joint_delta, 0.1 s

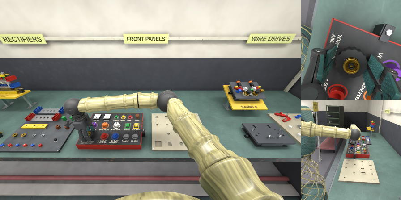R joints 82 2 90 88 -98 -90 4, 645 271 877, 0 0 -100, 99 -14 0, 64. Torso joints 635. Base. Head -12 38. Camera 122 -18 1499, 77 -16 -61, -21 -98 0

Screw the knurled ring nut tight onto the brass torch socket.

R504500490500504510251500 T505 B500500500 E500500
